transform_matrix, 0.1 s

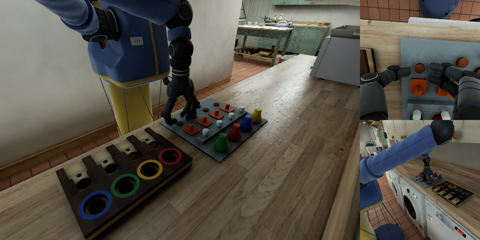R 656 -173 938, -1 0 -100, -5 100 0, 36, tips 0 -30 159, 15 28 161, -15 28 160. Camera 1089 -552 1310, -63 55 -54, 65 76 1
matrix: -0.999 -0.048 -0.006 0.656 -0.048 0.999 -0.002 -0.173 0.006 -0.002 -1.000 0.938; gripper: 0.036; thumb: 0.000 -0.030 0.159; index: 0.015 0.028 0.161; middle: -0.015 0.028 0.160

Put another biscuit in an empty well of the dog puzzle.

matrix: -0.999 -0.048 -0.006 0.657 -0.048 0.999 -0.001 -0.173 0.006 -0.001 -1.000 0.936; gripper: 0.034; thumb: 0.000 -0.028 0.159; index: 0.015 0.025 0.160; middle: -0.015 0.026 0.160
